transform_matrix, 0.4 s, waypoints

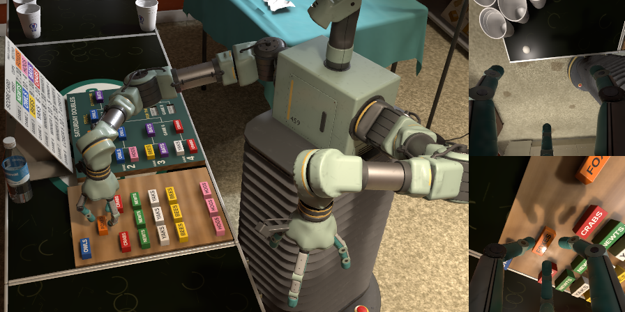R 590 -252 755, 0 -1 -100, -91 42 -1, 45, tips 0 -31 147, 26 15 147, -26 15 146. L 496 365 1043, 0 0 -100, 0 -100 0, 142, tips 0 82 147, 71 -41 147, -71 -41 147. Base. Camera 1122 836 1928, -52 -57 -63, -76 65 5
right matrix: -0.416 -0.909 0.004 0.590 -0.909 0.416 -0.006 -0.252 0.003 -0.006 -1.000 0.755; gripper: 0.045; thumb: 0.000 -0.031 0.147; index: 0.026 0.015 0.147; middle: -0.026 0.015 0.146
left matrix: 1.000 0.001 -0.002 0.496 0.001 -1.000 0.000 0.365 -0.002 0.000 -1.000 1.043; gripper: 0.142; thumb: 0.000 0.082 0.147; index: 0.071 -0.041 0.147; middle: -0.071 -0.041 0.147
base: 0.000 0.000 0.000

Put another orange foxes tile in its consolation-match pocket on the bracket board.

right matrix: -0.416 -0.909 0.004 0.590 -0.909 0.416 -0.006 -0.251 0.003 -0.006 -1.000 0.733; gripper: 0.037; thumb: 0.000 -0.025 0.147; index: 0.022 0.013 0.147; middle: -0.023 0.013 0.146
left matrix: 1.000 0.001 -0.001 0.496 0.001 -1.000 0.001 0.365 -0.001 -0.001 -1.000 1.043
